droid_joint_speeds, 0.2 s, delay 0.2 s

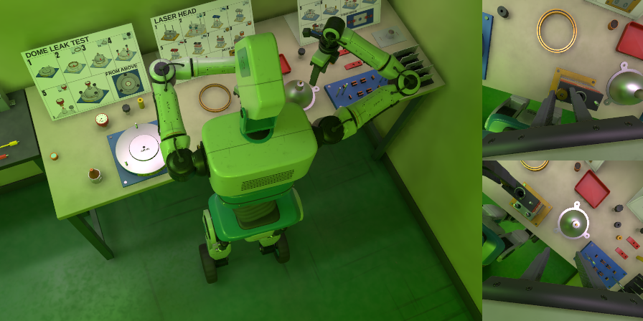R joints 116 76 -88 122 -69 109 -169, 329 -334 1111, 0 0 -100, 63 -78 0, 62. L joints 99 2 -91 100 -81 88 130, 336 -69 1006, 0 0 -100, 54 -84 0, 35. Torso joints 398. Base. Camera -540 285 2506, 39 -16 -91, -28 -96 5

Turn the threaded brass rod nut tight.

[0.00, 0.00, 0.00, 0.00, 0.00, 0.00, 0.00, 0.52, 0.05, 0.00, -0.04, 0.01, 0.03, -0.05, 0.92, 0.90, 0.000, 0.000, 0.000, 0.00]
